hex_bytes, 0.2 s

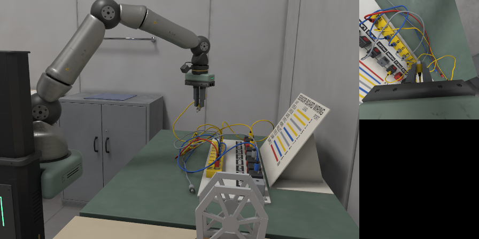R 83 192 1230, 3 100 5, -79 -1 62, 14. Base. Camera 413, 1 21 98, 100 -3 0

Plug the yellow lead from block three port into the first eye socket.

5AF87980E8226C3940FF6800800800
